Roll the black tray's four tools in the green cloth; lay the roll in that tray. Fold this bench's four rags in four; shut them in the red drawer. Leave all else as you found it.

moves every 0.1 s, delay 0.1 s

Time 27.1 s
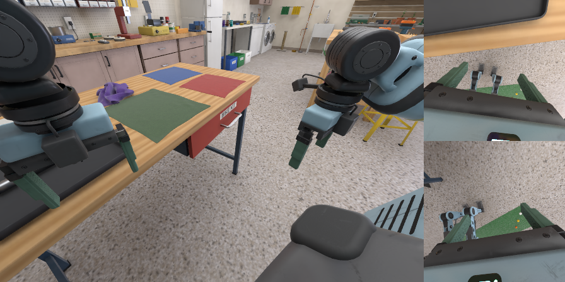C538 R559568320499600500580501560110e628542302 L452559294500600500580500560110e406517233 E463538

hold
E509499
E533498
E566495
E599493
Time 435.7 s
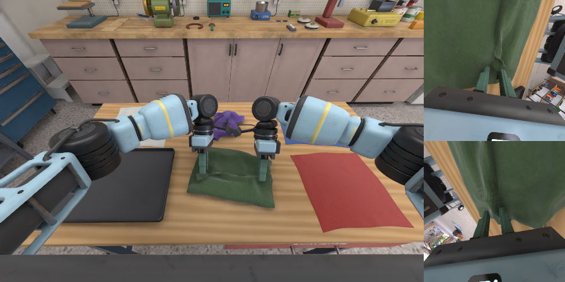C548 R540618313499583444516556581022e598562294 L494621323500583444482444419022e439566301 E500549

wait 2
R500496504502500500503e502502503 L500495504501500500500e497501504
R500490508503500500505 L501490508503500501505
R501487511505500500500 L501486511505499501500
R501484514507500500503 L502482514507500500506
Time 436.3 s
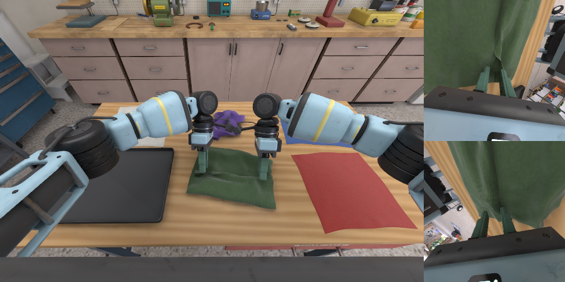C548 R540613313499584446515553583027e599559294 L494617323499584446483447417027e438562301 E500549

R502491513508500499500 L502489514508500500500
R502495514509501499505 L503492514509500500505
R502497514512502499500 L503494514512500500500
R502498514514503498504 L503495515514500500504
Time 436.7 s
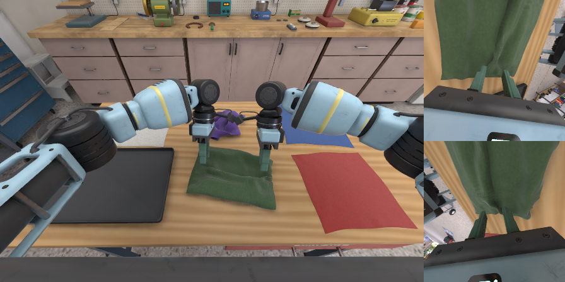C548 R540610320500591457517542589035e601556294 L495612330499590457483458411035e437558302 E500549

R502498514515504498500 L504496515515500499500
R503499515515505498500 L504497516515500499500
R503500515514505499500 L504499515514500500500
R502501516513504499500 L504500514513500500500
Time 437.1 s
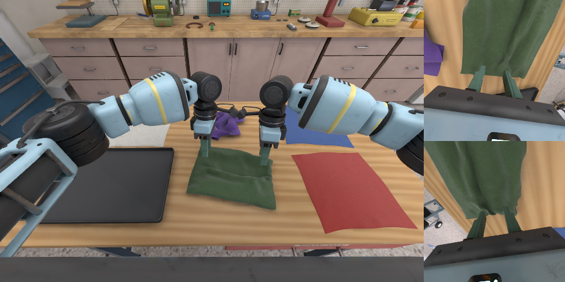C548 R541609326500598478523521595039e604554292 L497610336500598478483478404039e435555303 E500549

R502504517512504499500e505496498 L503503515512500500500
R502507517511503499500e503498498 L502506516511500500500e498496500
R502509516509503500500e502501498 L502508513509500500500
R502508513507502500500 L502506510507500500500
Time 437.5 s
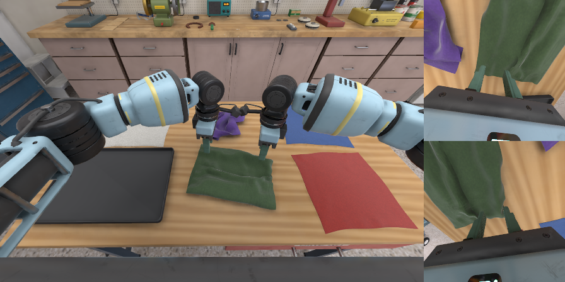C548 R542612334500600497529503596039e605553291 L498612344500600497483497402039e434554303 E500549

R502506507504501500500 L501505505
hold
L500500500
hold
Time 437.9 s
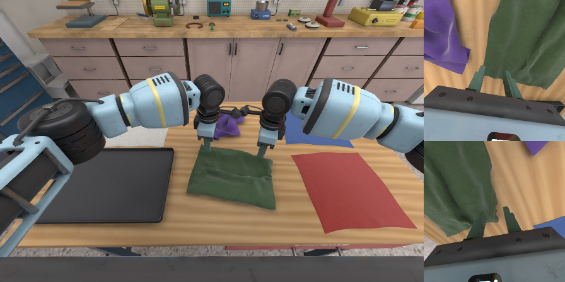C548 R542613336500600500530500595039e606554291 L498614345499600499483499401039e434555303 E500549

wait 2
R498503500 L500503500
R496507501 L500507499501500500500
R495510501 L500510499
R494512501 L499512499
